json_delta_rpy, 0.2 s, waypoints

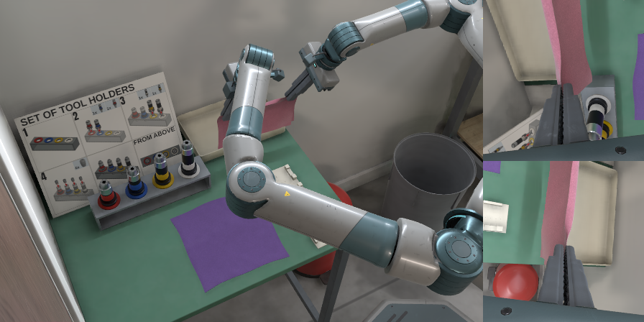R 708 14 218, 42 23 -88, 88 -33 33, 2. L 777 200 217, 36 5 -93, -89 33 -32, 2. Base. Camera -51 960 1366, 46 -45 -77, -70 -72 1

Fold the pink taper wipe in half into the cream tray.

{"right": {"position": {"x": 62.0, "y": -15.2, "z": -14.6}, "rotation": {"roll": -1.7, "pitch": -4.3, "yaw": 1.1}, "grip": 0.04}, "left": {"position": {"x": 59.0, "y": -13.2, "z": -15.4}, "rotation": {"roll": -1.7, "pitch": -5.1, "yaw": 1.1}, "grip": 0.00}, "base": {"forward": 0.0, "left": 0.1, "turn_left": 0.0}}
